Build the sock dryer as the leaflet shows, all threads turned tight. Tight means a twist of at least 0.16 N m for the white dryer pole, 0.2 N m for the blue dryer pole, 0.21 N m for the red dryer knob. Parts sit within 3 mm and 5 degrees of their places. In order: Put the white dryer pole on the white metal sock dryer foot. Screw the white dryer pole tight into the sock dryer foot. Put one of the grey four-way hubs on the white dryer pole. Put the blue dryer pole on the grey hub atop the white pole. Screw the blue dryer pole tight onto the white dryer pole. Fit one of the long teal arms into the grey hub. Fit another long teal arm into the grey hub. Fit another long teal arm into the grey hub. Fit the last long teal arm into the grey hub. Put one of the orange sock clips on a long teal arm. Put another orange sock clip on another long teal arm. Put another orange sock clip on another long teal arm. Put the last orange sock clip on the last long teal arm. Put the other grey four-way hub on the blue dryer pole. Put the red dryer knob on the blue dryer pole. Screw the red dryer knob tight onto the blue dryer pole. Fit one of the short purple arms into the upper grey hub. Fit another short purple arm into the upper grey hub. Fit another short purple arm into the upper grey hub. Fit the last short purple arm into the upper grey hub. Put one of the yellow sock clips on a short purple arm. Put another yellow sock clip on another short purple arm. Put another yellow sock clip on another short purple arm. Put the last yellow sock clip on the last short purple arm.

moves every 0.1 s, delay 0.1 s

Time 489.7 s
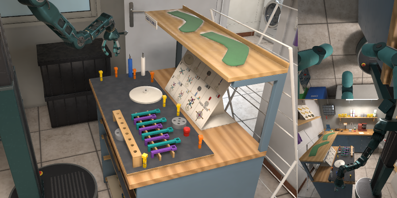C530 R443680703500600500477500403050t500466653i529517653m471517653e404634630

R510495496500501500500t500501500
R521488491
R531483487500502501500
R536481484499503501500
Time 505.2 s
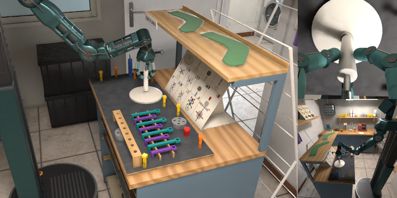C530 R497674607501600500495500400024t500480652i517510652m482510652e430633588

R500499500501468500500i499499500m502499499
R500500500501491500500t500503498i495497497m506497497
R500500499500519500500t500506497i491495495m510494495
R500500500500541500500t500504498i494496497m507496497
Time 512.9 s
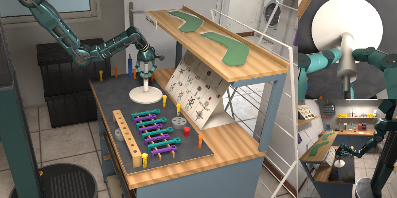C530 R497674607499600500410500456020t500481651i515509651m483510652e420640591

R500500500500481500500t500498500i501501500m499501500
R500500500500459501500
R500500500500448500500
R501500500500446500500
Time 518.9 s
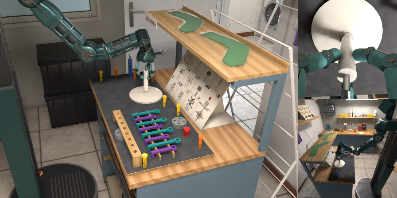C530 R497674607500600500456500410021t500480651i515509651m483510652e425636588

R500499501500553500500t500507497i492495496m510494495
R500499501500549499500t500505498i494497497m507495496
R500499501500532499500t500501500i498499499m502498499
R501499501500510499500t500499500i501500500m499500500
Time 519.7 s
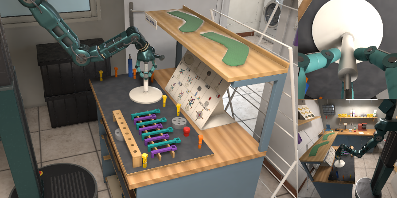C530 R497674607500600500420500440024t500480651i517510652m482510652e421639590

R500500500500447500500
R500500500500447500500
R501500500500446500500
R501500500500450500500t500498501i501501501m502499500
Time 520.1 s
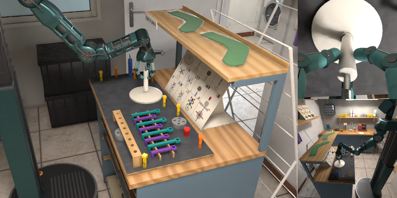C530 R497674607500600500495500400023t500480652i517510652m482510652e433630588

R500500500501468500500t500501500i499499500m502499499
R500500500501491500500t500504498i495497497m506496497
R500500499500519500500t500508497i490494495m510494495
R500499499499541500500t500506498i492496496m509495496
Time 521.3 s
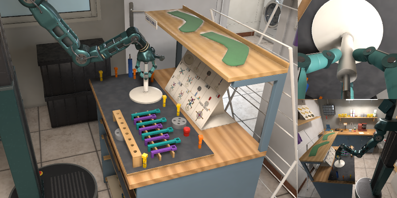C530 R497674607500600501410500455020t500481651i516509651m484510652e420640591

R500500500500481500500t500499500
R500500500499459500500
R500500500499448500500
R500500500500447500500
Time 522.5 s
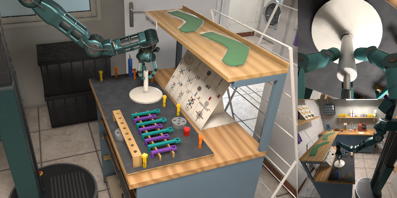C530 R497674607500600500532500405024t500479652i517510652m483510652e437626588

R500500500500552500500t500504499i495497498m507496497
R500500500500554500500t500504499i495497498
R500500500500554500500t500505498i494497497m508495496
R500500501500553500500t500506497i493496496m509495495
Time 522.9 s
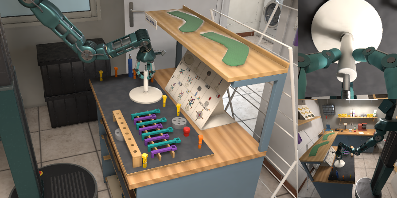C530 R497674607500600500456500410021t500481651i515509651m483510652e425636588

R500500501500553500500t500507497i492496496m510494495
R500499501500550499500
R501499501500531499500
R501499501500512499500
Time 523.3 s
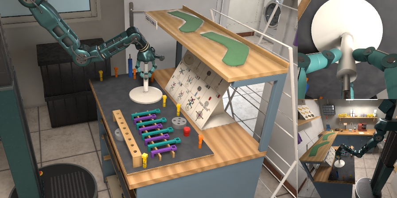C530 R497674607500600500410500456020t500481651i515509651m484509652e420640591

hold
hold
Rt500504498i494497497m507496496
R501499500500497501500t500501499i498499499m503499499
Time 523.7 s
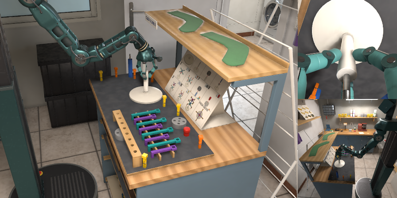C530 R497674607501600500406501466020t500481651i515509651m484509652e419640592

R501500500500479501500t500499500i501500500m499500500
R500500500500458501500
R500500500500447500500
R500500500500446500500
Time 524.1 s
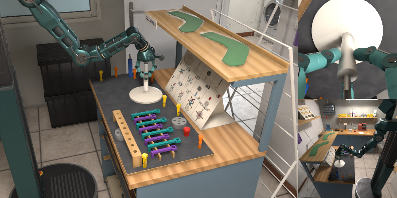C530 R497674607500600500426500433023t500480651i517510652m482510652e423638589

R500500500500447500500
R500500500500447500500
R500500500500447501500
R501499500500450501500t500498501i502501501m501499501
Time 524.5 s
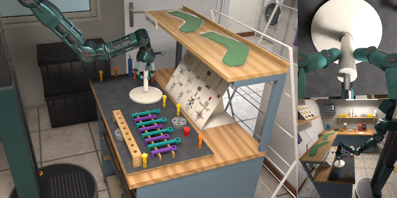C530 R497674607501600499495499400023t500480651i517510652m482510652e433630588

R501499500501468500500t500499501i499500500m501499500
R500500500501491500500t500503499i495497498m505497498
R500500500500519500500t500507497i490494496m510494495
R500500500499541500500i492496497m508495496
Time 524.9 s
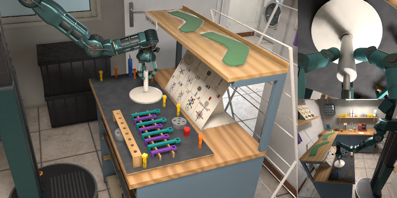C530 R497674607500600500532500405023t500479652i516509652m483510652e437626588

R500500500500552500500t500504499i496497498m506496497
R499499500501554500500
R500499501501554500500t500505498i494497497m508495496
R500500501500553500500i493496496
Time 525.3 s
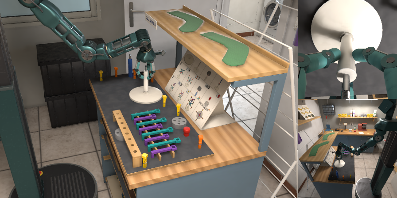C530 R497674607500600500457500410021t500480652i515509651m483510652e425636588

R500500501500553500500t500506497i492496496m509494495
R500499501500550499500t500504498i494497497m507496496
R500499501500532499500t500501499i498499499m502499499
R501499501500509500500t500499500i501500500m499500500
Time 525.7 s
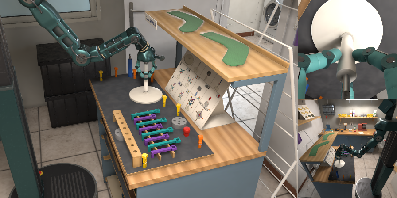C530 R497674607500600501408500461021t500481651i515509651m483510652e419640592

R501500501500481500500t500499500
R500500500499459500500
R500500500499449500500
R500500500500447500500t500501500
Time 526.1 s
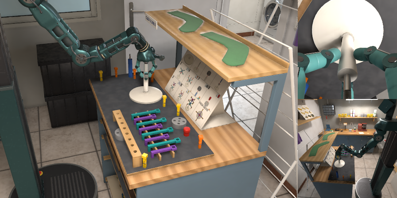C530 R497674607500600500426500432024t500480651i517510652m482510652e423638589

R500500500500446500500
R501500500500446500500
R501500500500447500500
R500500500500451500500t500499501i500500501
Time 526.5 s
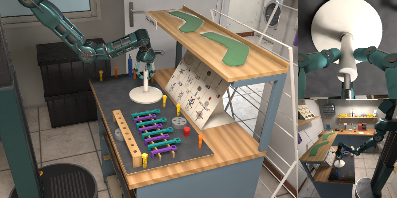C530 R497674607501600499496500400023t500480651i517510652m482510652e433630588

R500499500500468501500t500502499i496498498m505497498
R500499500500490501500t500506498i492495496m509495496
R500500500500519500500
R500500500500541500500
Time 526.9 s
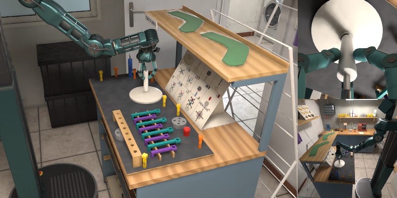C530 R497674607500600500532500405021t500480651i516509651m483510652e437626588

R500499500500552500500
R500500500500554500500t500505498m509495496
R500500500500554499500t500506497i492495496
R500499500500553499500
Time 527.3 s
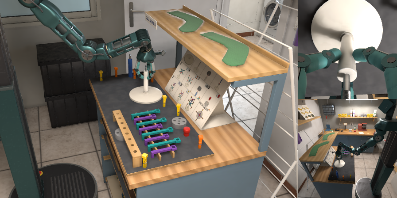C530 R497674607499600500456499410021t500481651i515509651m484509651e425636588

R500499500500553500500
R500500501501550500500t500504498i494497497m507496496
R500499501501532499500t500501499i498499499m502499499
R500499501500509499500t500499500i501500500m499500500
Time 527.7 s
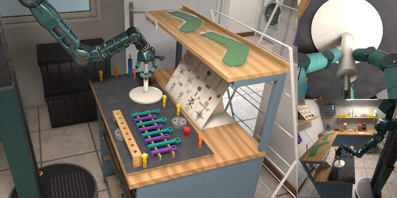C530 R497674607500600501408500461021t500481651i516509651m484509651e419640592

R501500501499481500500
R500500500499459501500
R500500499500449500500
R500500500500447500500
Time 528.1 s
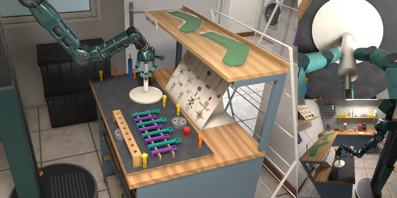C530 R497674607500600500420500440023t500480651i517510652m482510652e421639590

R500500500500446500500
R500500500500446500500
R501500500500447500500
R501500500500450500500t500497501i501501501m501499501
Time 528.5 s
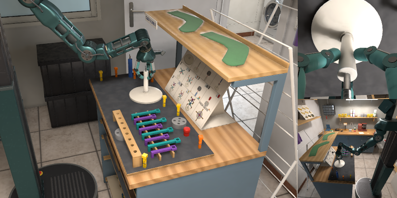C530 R497674607500600499486499401024t500480651i517510651m482510652e430633588

R500500500500468500500t500499501i499500500m501500500
R500500500500491500500t500503499i496497498m505497498
R500500500500519500500t500507497i491495496m509495495
R500499500500541500500t500507497i491495496m510494495
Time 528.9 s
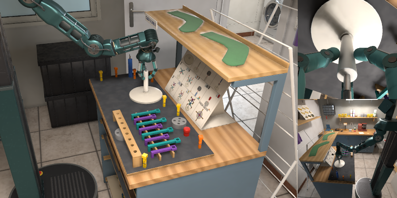C530 R497674607501600499529499404022t500480652i516509651m483510652e436628588

R500499500501552500500t500505498i494497497m508496496
R500499500501554500500t500503499i496497498m506497497
R500499501500553500500t500504498i494497497m507496496
R500499501500553500500t500506498i493496497m508495496
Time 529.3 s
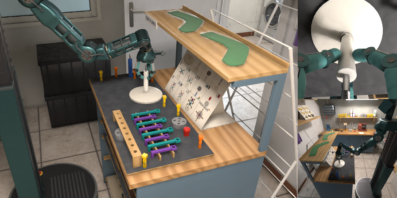C530 R497674607500600500465500406021t500480651i515509651m484509651e428635588

R500499501500553499500m509495496
R500499501500549499500
R501499501500532499500
Ri492496496
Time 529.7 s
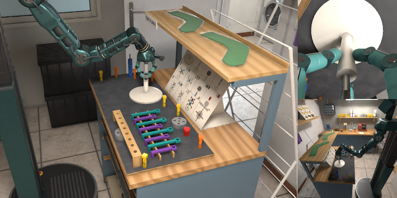C530 R497674607500600500408500461020t500481651i515509651m484509652e419640592

R501499501500502500500
hold
hold
R500500500500500500500
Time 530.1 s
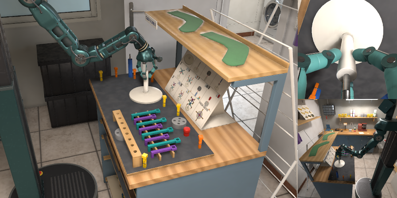C530 R497674607500600500406501466020t500481651i515509651m484510652e419640592

hold
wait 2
R500500500500500500500
hold
hold
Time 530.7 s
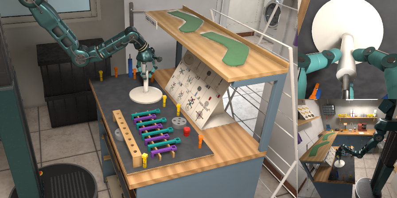C530 R497674607501600501406501467020t500481651i515509651m484509652e418641592

hold
Ri493497497
Rt500502499i496498498m504498498
R501499501500496501500t500499500i501500500m499500500
R501499501500478501500
R501500501500459501500
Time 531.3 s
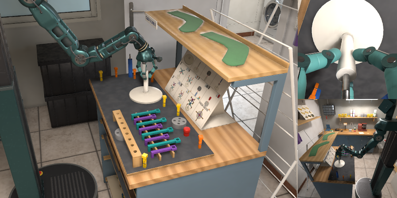C530 R497674607501600501406501465022t500480652i516509651m483510652e419640592

R501500500500449500500
R500500500500447499500
R500500499500446499500
R501500500500446500500
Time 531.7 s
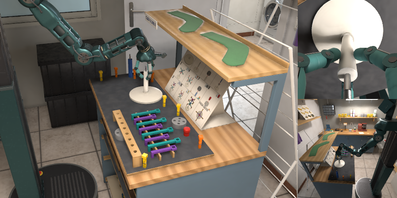C530 R497674607500600500457500410024t500480652i517510651m482510652e427635588

R501500500500447500500
R500500500500450500500t500498501i502501501m501499501
R500499500500468500500t500501500i498499500m503498499
R500499500500491500500t500505499i494497498m507496497
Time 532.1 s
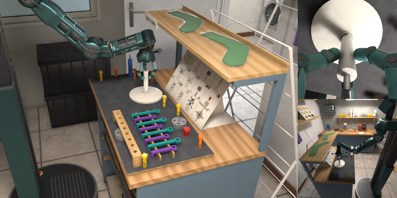C530 R497674607501600500523500403024t500479652i517510651m482510652e435628588

R500500500500519500500t500508496i490494495m510494494
R500500500500541500500t500504498i495497497m506496496
R500500500500552500500m506497497
R500499500500554500500i495497498
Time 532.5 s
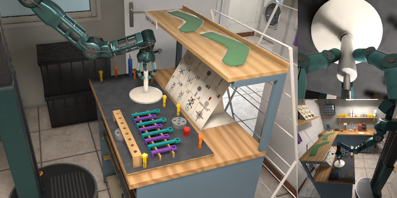C530 R497674607500600500495500400021t500480651i516509651m484509651e430633588

R500499500501553500500t500505498i494497497m507496496
R500499501501553500500t500506498i493496497m509495496
R500499501500553500500
R500499501500550500500t500504498i494497497m507496497
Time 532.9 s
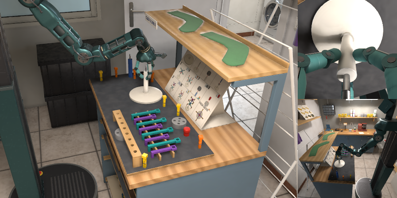C530 R497674607499600500426500433021t500481651i516509651m484509651e421639590

R501499501500532499500t500501499i498499499m502499499
R501499500500510499500t500499500i501500500m499500500
R500500500500481500500
R500501500499459501500
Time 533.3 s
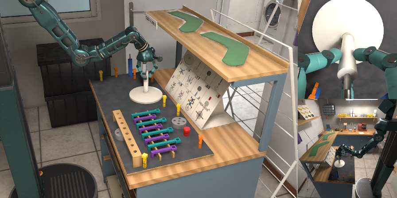C530 R497674607501600501408501462023t500480651i517510652m482510652e420640591

R500501500499448500500
R500500500500446500500
R500500500501446500500t500501500i498499499m501499499
R500500500500446500500
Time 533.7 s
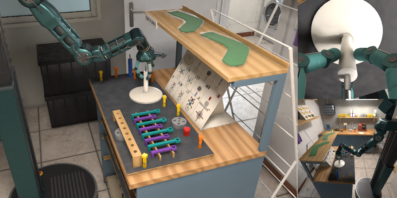C530 R497674607500600499449500414024t500480651i517510651m482510652e425637589

R500500500500446500500
R501499500500450500500t500499500i500500501
R501499500500468500500t500503499i496498499m504498499
R500500500500491500500t500506498i493496497m508495497
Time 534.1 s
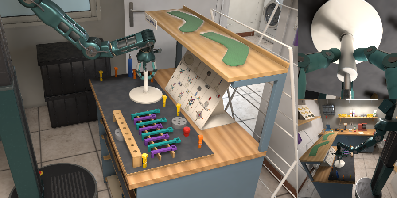C530 R497674607501600500529500404023t500479652i517510652m483510651e437626588

R500500500500519500500
R500500500500541501500t500504499i496497498m506497498
R500500500500552500500
R500500500501554500500t500504498i495497498m506496497
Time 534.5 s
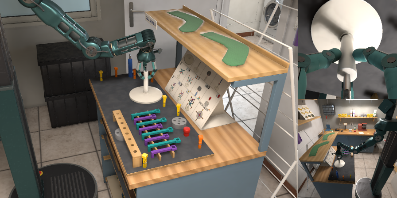C530 R497674607500600500495500400021t500481652i516509651m483510652e430632588

R500500500501554500500t500505498i494497497m508496496
R500500500500553500500t500506497i493496496m509495495
R500500501500553500500
R500500501500550500500
